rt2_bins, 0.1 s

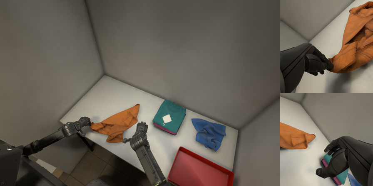R 539 -138 201, 17 7 -98, 91 36 18, 47, tips 12 10 105, 17 69 105, 3 69 105, -11 70 102, -23 71 92. L 456 242 73, 17 3 -98, -97 -16 -17, 0, tips 11 -43 103, 20 -36 103, 3 -46 107, -10 -38 102, -23 -40 92. Base. Camera 202 -333 1069, 54 31 -78, 48 -88 -1

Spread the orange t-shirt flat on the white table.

0 121 125 125 128 129 130 108 128 128 128 128 128 128 128 128 128 128 128 128 128 128 128 128 128 128 128 128 128 255 128 128 128 128 128 128 128 128 128 128 128 128 128 128 128 128 128 128
